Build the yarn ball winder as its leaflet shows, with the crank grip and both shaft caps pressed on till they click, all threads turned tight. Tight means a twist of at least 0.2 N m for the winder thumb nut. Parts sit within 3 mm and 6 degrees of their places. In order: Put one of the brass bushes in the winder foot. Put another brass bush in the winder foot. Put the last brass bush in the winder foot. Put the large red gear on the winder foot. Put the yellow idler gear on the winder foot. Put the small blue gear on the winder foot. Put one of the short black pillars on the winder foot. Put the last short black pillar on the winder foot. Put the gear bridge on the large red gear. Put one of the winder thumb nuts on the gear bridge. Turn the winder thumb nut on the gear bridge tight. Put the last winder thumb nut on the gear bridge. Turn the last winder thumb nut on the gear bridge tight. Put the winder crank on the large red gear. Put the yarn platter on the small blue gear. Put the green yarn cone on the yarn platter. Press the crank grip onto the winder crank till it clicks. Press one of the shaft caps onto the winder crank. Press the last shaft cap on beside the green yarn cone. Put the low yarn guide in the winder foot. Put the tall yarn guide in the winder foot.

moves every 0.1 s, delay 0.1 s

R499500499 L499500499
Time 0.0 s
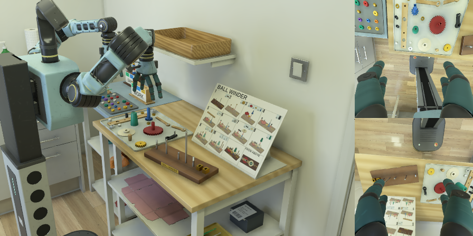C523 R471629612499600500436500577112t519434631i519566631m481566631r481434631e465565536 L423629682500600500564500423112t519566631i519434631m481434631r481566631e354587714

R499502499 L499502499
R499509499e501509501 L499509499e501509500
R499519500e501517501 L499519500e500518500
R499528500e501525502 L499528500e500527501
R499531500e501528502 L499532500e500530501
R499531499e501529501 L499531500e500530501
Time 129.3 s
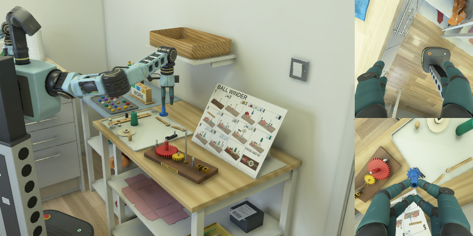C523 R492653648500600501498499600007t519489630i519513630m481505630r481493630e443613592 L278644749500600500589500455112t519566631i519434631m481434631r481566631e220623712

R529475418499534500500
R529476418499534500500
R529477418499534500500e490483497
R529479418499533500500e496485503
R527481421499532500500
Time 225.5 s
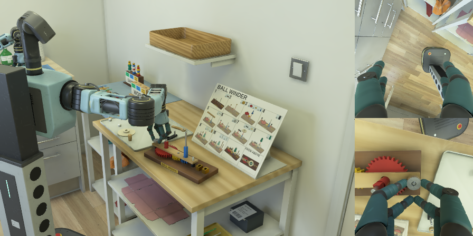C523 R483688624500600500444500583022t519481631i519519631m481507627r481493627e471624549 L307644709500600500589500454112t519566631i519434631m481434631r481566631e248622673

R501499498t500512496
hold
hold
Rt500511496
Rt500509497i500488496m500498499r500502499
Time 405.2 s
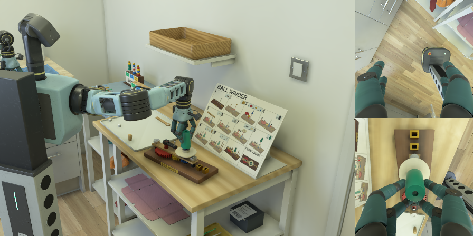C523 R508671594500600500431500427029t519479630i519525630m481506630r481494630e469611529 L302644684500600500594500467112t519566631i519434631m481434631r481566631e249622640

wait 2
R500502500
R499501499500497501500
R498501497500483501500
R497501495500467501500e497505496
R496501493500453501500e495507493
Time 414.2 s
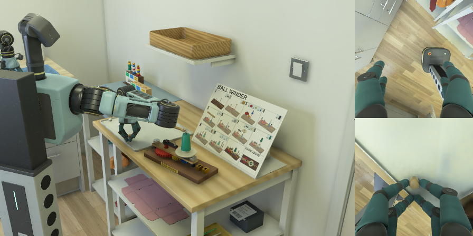C523 R445698647500600500600500490017t519484631i519518631m481507632r481493632e492643586 L302645685500600500594500467112t519566631i519434631m481434631r481566631e249622640

Rt500506498i500491497r500507497
Rm500494497
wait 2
R500494499
R501488498500502500500
R505479494500510500500
R510471487500520500500
R519461479500535500500
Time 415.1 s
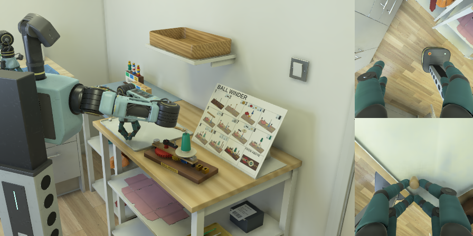C523 R446696647500600500599500488015t519485631i519517631m481506630r481494631e492642586 L302645685500600500594500467112t519566631i519434631m481434631r481566631e249622640

R526453472500546500500
R532447467500555500500
R536445465500559500500
R540446464499561500500
R543448463499561501500
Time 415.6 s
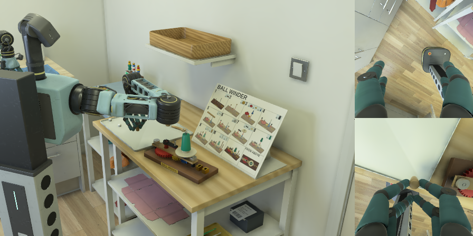C523 R455679638500600501578501437015t519485631i519517631m481506630r481494631e494632572 L302644685500600500594500467112t519566631i519434631m481434631r481566631e249622640

R546452462499562501500
R549457459500562501500e477475443
R552467456500562500500e472479443
R555478453500561500500e467480445
R556492453499559500500e466482450
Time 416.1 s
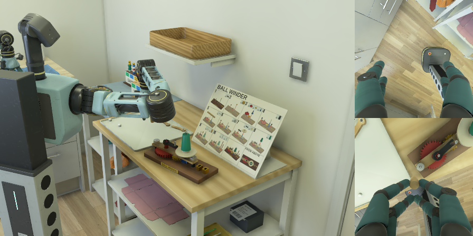C523 R475660622500600501501501400015t519485631i519517631m481506630r481494631e485619545 L302644685500600500594500467112t519566631i519434631m481434631r481566631e249622640

R554503456499555500500
R546513463499548500500
R537520471499540499500
R525523480500529499500
R515521488500518499500
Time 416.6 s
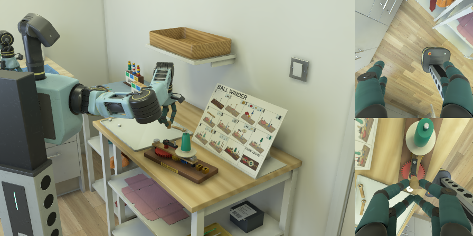C523 R491662609500600500444500417015t519485631i519517631m481506630r481494631e476614535 L302644684500600500594500467112t519566631i519434631m481434631r481566631e249622640

R507514494500510499500
R503508497
hold
hold
hold
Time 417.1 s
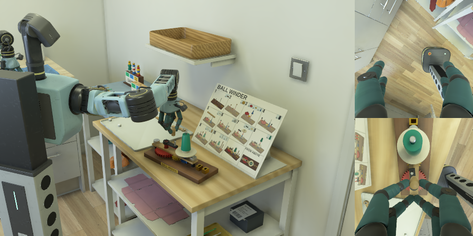C523 R495667606500600500431500428015t519485631i519517631m481506630r481494631e474613533 L302644684500600500594500467112t519566631i519434631m481434631r481566631e249622640

hold
R502505499
R505511499
R506515499
R505516499
R503514499
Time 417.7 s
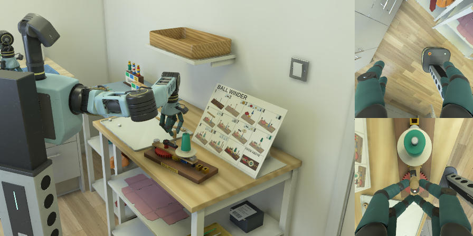C523 R497670606501600500431500428015t519485631i519517631m481506630r481494631e474613533 L302644684500600500594500467112t519566631i519434631m481434631r481566631e249622640

R501513499
R500513499
R499514500
R499514500
R499512500
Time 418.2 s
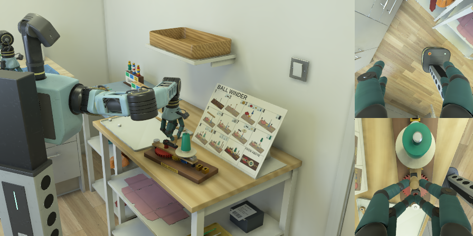C523 R497676606501600500431500428015t519485631i519517631m481506630r481494631e475612533 L302644684500600500594500467112t519566631i519434631m481434631r481566631e249622640

R500509499
hold
hold
hold
hold
R500499504500483501500e504506502
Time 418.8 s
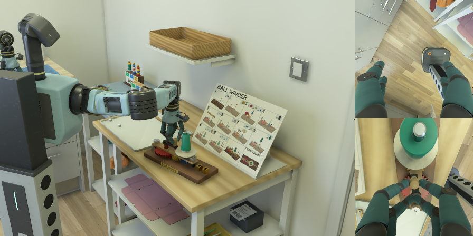C523 R497679606501600500431500428015t519485631i519517631m481506630r481494631e475612534 L302644684500600500594500467112t519566631i519434631m481434631r481566631e249622640

R501499509500465501500e508509506
R502499513500447501500
R502500516500436500500
R500500517500431500500
R497500518500428500500
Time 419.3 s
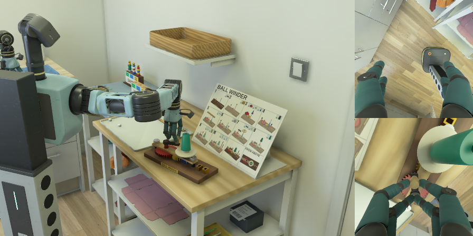C523 R498679610500600500476500403015t519486631i519517631m481506630r481494631e478615536 L302644684500600500594500467112t519566631i519434631m481434631r481566631e249622640

R494499517500427500500e511508512
R491499516500427500500e510509511
R488500513500427500500e508508509
R486500511500427500500e506505507
R484500508500427500500e504504504
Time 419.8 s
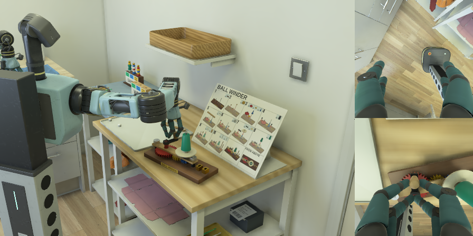C523 R495678616500600499572500430015t519486631i519517631m481506630r481494631e482618542 L302644685500600500594500467112t519566631i519434631m481434631r481566631e249622640

R483500506500427500500e503503503
R482500502500427500500e501502502
R482500499500427500500e499501498
R482500496500428500500e497500496
R484500494500430500500e496500495
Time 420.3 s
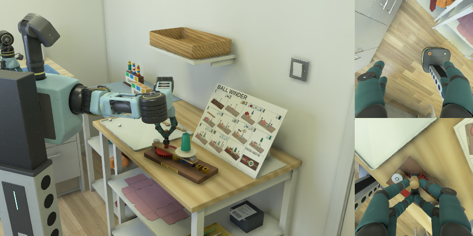C523 R489678618500600500600500508015t519486631i519517631m481506630r481494631e483619542 L302645685500600500594500467112t519566631i519434631m481434631r481566631e249622640

R487500493500439500500
R490500493500451500500
R494500494500468500500
hold
hold
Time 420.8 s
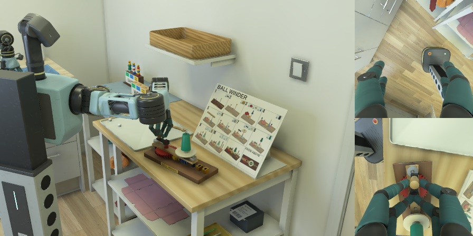C523 R485678616501600500572499570015t519486631i519517631m481506630r481494631e481618540 L302644685500600500594500467112t519566631i519434631m481434631r481566631e249622640

hold
hold
hold
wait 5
Rt500502500i500495499m500497499r500503499
Rt500501500i500501500m500501500r500501500
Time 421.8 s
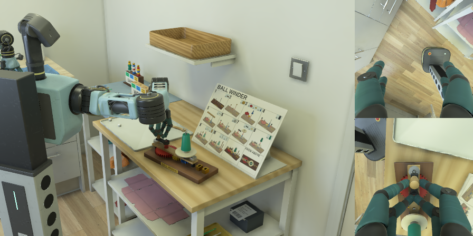C523 R485678616500600500569500572015t519486631i519517631m481506630r481494631e481618540 L302644685500600500594500467112t519566631i519434631m481434631r481566631e249622640

Rt500498500i500502500m500502500r500498500
Rt500496500i500504500m500504500r500496500
Rt500491500i500507500m500512500r500486500
Rt500494500m500512500
Rt500498500i500502500m500510500r500490500
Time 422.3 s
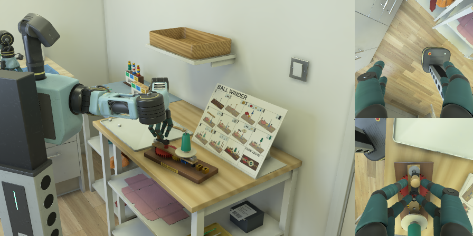C523 R485679616500600500569500572029t519478631i519524631m481516631r481484631e481618540 L302644684500600500594500467112t519566631i519434631m481434631r481566631e249622640

Ri500498500r500495500
R499496499
R500490499
R500486499
R500485500
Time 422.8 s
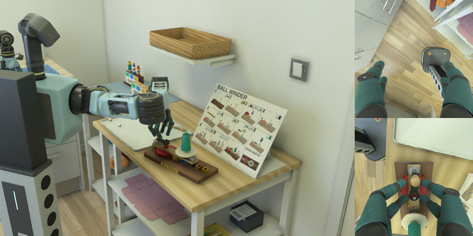C523 R485677616500600500569500572027t519479631i519522631m481521631r481479631e481618539 L302644684500600500594500467112t519566631i519434631m481434631r481566631e249622640

R500488501
hold
hold
hold
hold
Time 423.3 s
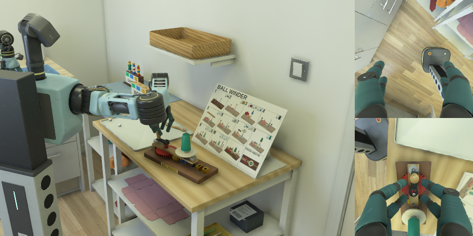C523 R485674616500600500569500572027t519479631i519522631m481521631r481479631e481618540 L302644684500600500594500467112t519566631i519434631m481434631r481566631e249622640

Rt500505500i500494500m500496500r500505500
hold
Rt500505500i500494500m500496500r500505500
Rt500505500i500494500m500496500r500505500
Rt500505500i500494500m500496500r500505500
Rt500505500i500494500m500496500r500505500
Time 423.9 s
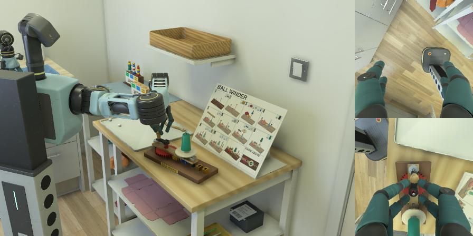C523 R485674616500600500569500572010t519487631i519513631m481516631r481486631e481618540 L302644684500600500594500467112t519566631i519434631m481434631r481566631e249622640

Rt500505500i500494500m500496500r500505500
Rt500505500i500494500m500496500r500505500
Rt500505500i500494500m500496501r500505500
Rt500505500m500496501r500505500
Rm500495500r500505500
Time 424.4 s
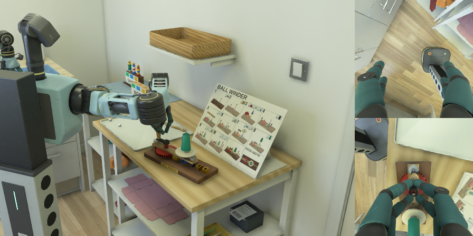C523 R485674616500600500569500572000t519493631i519507632m481511631r481492631e481618540 L302644684500600500594500467112t519566631i519434631m481434631r481566631e249622640

R500503499m500494500r500503500
R500507499t500505498i500493497m500495498r500505498
R500510499r500504498
R500512499t500504498i500494497
R500515498t500515492i500477488m500480489r500520489
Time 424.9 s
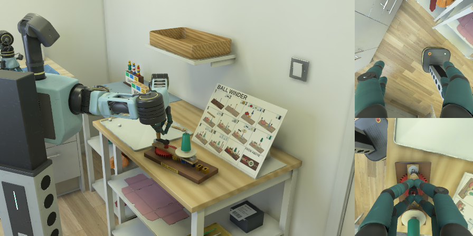C523 R485674616500600501569499572000t519494632i519507632m481508631r481495631e481618540 L302644684500600500594500467112t519566631i519434631m481434631r481566631e249622640

R500518498t500528481i500460468m500462470r500537470
Rt500533474i500453455m500456458r500543457
Rm500457459r500542458
Rt500530477i500454456
R503501500500500500500t500529478i500454457
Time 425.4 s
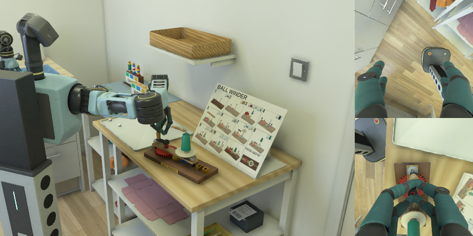C523 R485675616501600503570497572000t519498629i519507631m481506630r481497630e480618539 L301645684500600500594500467112t519566631i519434631m481434631r481566631e249622640

L503499500
hold
hold
hold
R500498498497500500500m500458460r500541460
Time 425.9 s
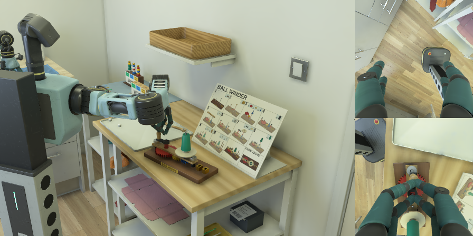C523 R486675617500600504570497572000t519498629i519507631m481506630r481497630e480618539 L302645684500600500594500467112t519566631i519434631m481434631r481566631e249622640

R499495498495500500500t500519487i500464472m500467474r500531474
R499496498t500498498i500490492m500492493r500506493
R498499498t500482502i500513499m500514500r500484500
R498506498t500482502i500516500m500516501r500482501
R499511499
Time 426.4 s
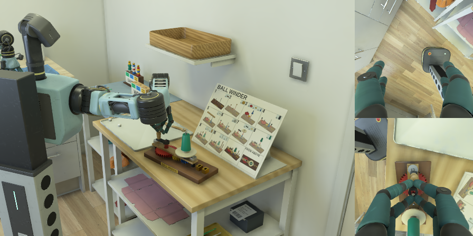C523 R485674616500600499570500572005t519488630i519510629m481510629r481490629e481618540 L302644685500600500594500467112t519566631i519434631m481434631r481566631e249622640

R500514499
R500514499
hold
hold
hold
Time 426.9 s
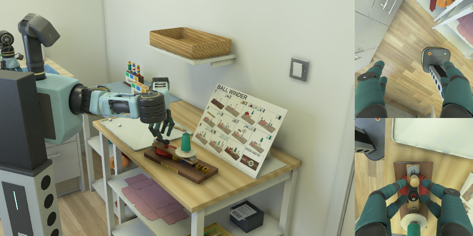C523 R485679616500600499570501572027t519478631i519522631m481521631r481478631e482618541 L302645685500600500594500467112t519566631i519434631m481434631r481566631e249622640

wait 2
Rt500504500i500496500m500495500r500504500
hold
Rt500505500i500496500m500495500r500504500
Rt500504500i500496500m500495500r500504500
Rt500504500i500496500m500496500r500504500
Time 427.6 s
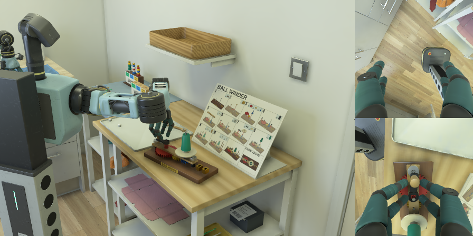C523 R485679616500600499570500572019t519483631i519519631m481517631r481482631e482618541 L302645684500600500594500467112t519566631i519434631m481434631r481566631e249622640

Rt500503500i500501500r500504500
Rt500501499i500498499m500498499r500501499
Rt500503499i500493498m500495498r500504499
R500500500500503500500
R501498500500510500500t500504499m500495499r500504499
